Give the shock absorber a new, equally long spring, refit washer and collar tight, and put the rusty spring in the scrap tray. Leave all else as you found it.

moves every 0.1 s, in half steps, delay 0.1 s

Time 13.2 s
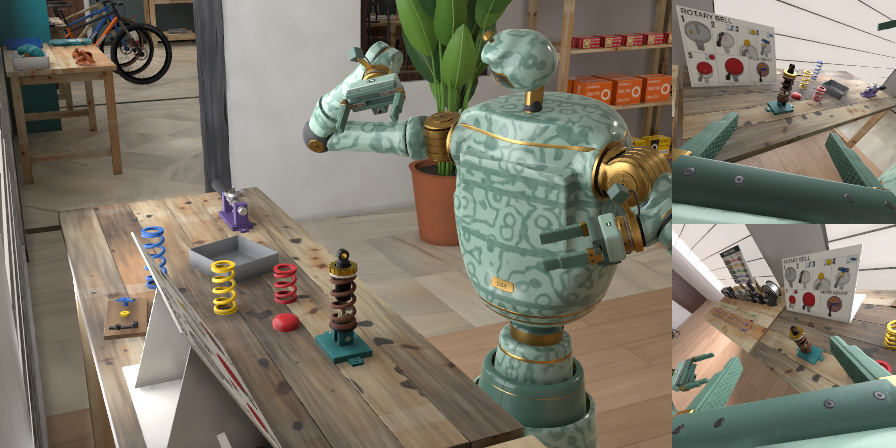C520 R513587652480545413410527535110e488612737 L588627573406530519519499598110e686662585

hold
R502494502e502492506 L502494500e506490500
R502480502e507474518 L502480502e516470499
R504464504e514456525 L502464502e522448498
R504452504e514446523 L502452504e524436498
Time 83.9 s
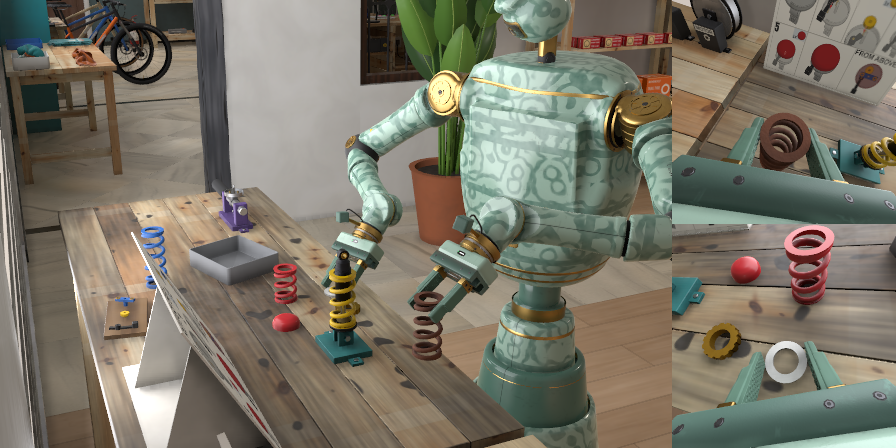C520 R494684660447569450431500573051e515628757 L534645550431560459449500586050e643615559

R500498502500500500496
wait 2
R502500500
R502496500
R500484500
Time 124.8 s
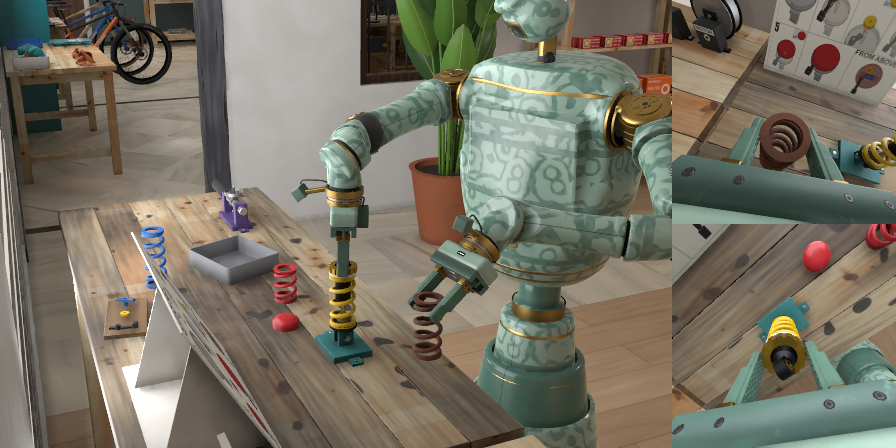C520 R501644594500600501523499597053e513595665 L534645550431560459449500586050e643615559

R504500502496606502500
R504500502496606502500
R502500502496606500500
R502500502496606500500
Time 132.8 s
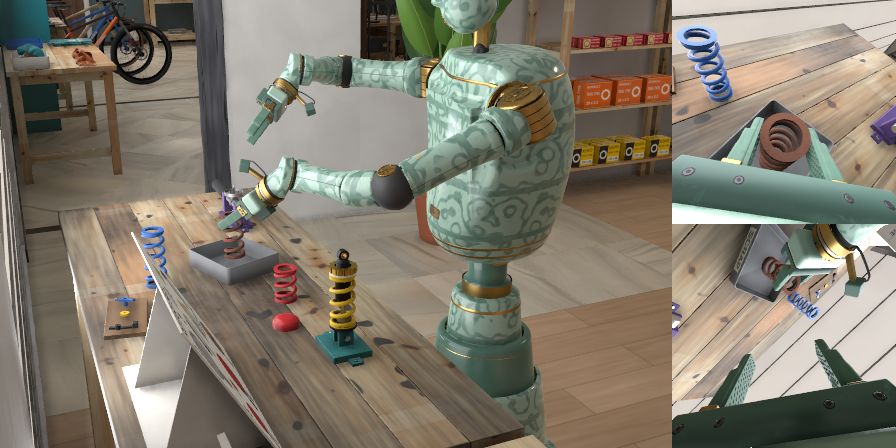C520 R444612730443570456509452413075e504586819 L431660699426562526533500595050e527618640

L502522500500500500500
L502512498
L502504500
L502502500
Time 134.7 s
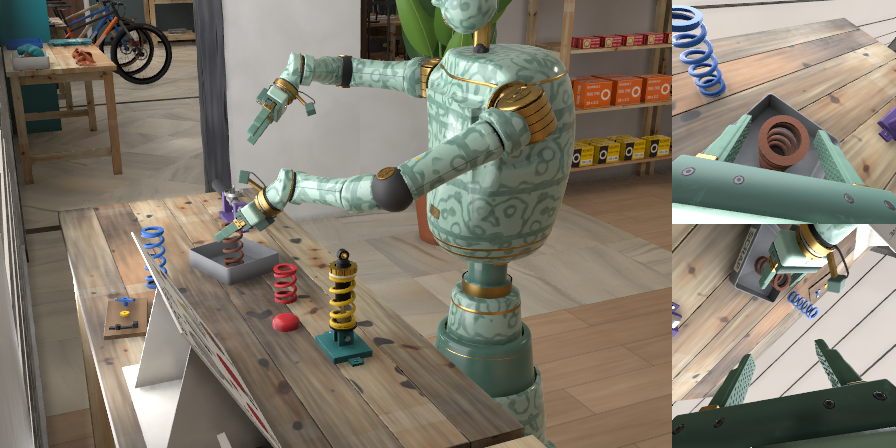C520 R444612730443569456509452413075e504586819 L430664699425561526533500594079e528619641

L502488500
L506472500
L514446495
L523426490
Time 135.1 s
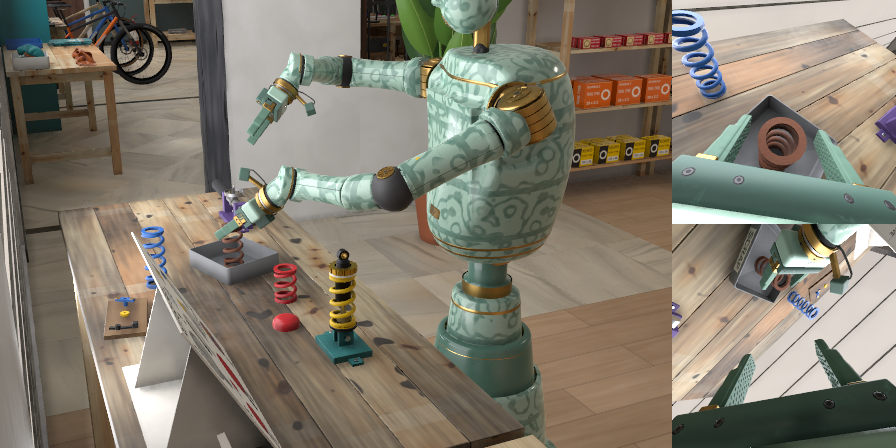C520 R444612730443569456509452413075e504586819 L431660699425561526533500594079e528618638

L533416488500500498500
L541414485
L543416485
L541424485
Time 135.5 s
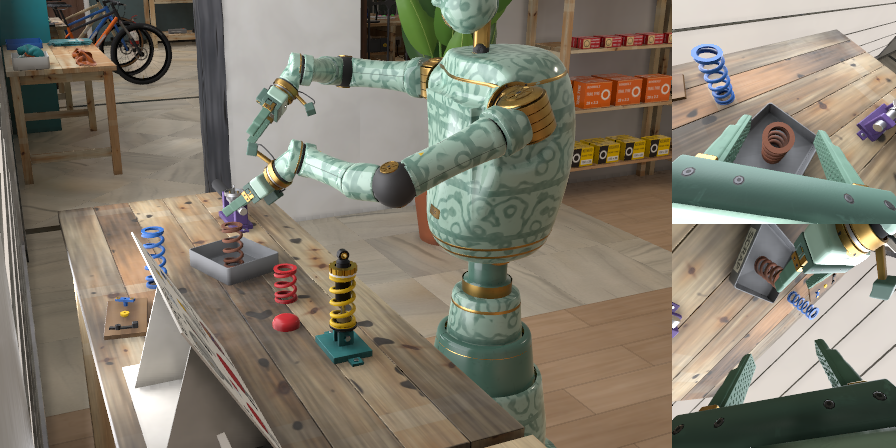C520 R444612730443569456509452413075e504586819 L439642696425561526533500594079e528612628

L531446490
L522466492
L510484497
hold
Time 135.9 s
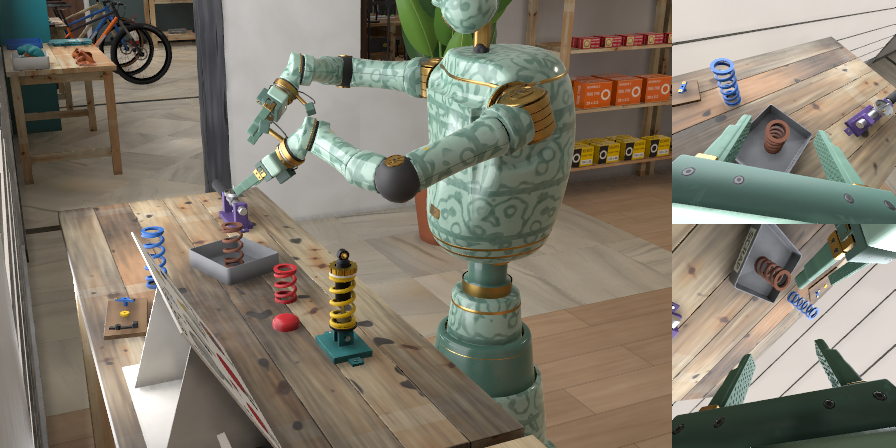C520 R444612730443569456509452413075e504586819 L445632694425561526533500594079e529608624

hold
hold
hold
hold
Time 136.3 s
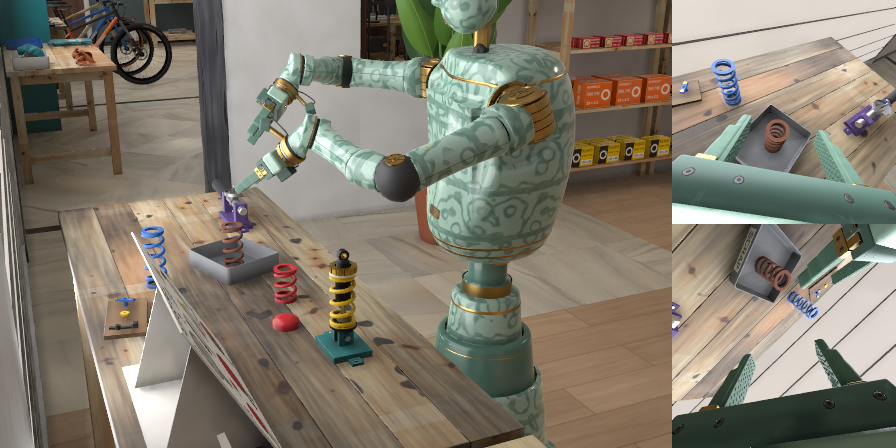C520 R444612730443569456509452413075e504586819 L445632694426562526533500594079e529608624

hold
hold
hold
hold
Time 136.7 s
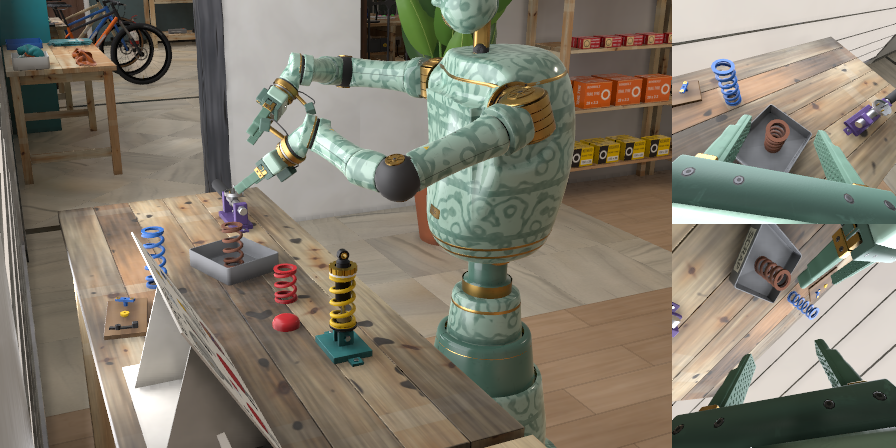C520 R444612730443569456509452413075e504586819 L445632694426562526533500594079e529608624

done
